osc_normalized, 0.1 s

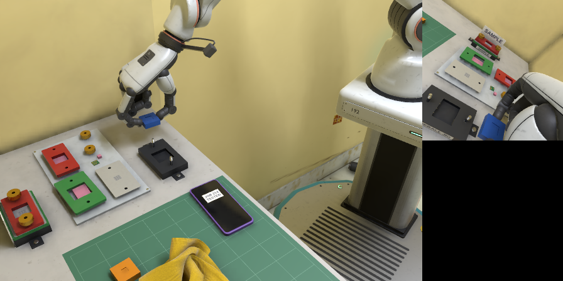R 548 -421 859, 1 -1 -100, 95 -31 1, 19, tips 24 38 154, 24 95 157, 9 62 95, -14 58 84, -30 57 76. Camera 1086 258 1449, -60 -53 -60, -66 75 0

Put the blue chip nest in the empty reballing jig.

[0.054, 0.115, -0.008, -0.002, 0.000, 0.033, 0.94, 0.000, 0.000, 0.000, 0.000, 0.000, 0.000, -0.001, 0.004, -0.007, 0.000, 0.000, 0.000, -0.002, 0.005, -0.012]
